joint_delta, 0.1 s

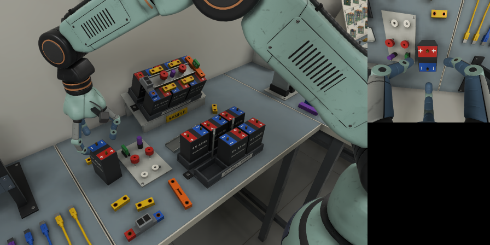R joints -28 39 74 -4 61 -33, 524 276 133, -1 -1 -100, 45 89 -1, 70, tips 0 -43 147, 37 21 147, -37 21 147. Torso joints 289. Base. Camera -11 444 584, 59 -52 -62, -67 -74 -1

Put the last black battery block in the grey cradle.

R501500503501495500501t500500500i500499500m499500500
